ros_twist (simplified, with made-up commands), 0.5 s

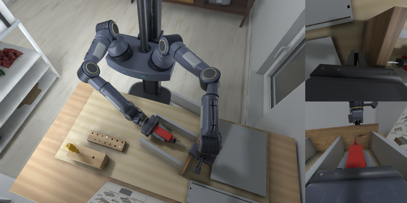R 530 313 78, 27 96 -11, 96 -27 1, 42. L 599 501 84, 0 1 -100, -25 -97 -1, 11. Base. Camera 854 364 988, -48 -17 -86, -31 95 -2

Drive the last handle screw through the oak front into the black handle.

right_twist: {linear: {x: 0.003, y: -0.005, z: -0.002}, angular: {x: 0.00, y: 0.00, z: 0.00}}
right_gripper: {position: 0.032}
left_twist: {linear: {x: 0.000, y: 0.000, z: 0.000}, angular: {x: 0.00, y: 0.00, z: 0.00}}
left_gripper: {position: 0.000}
cmd_vel: {linear: {x: 0.000, y: 0.000}, angular: {z: 0.000}}
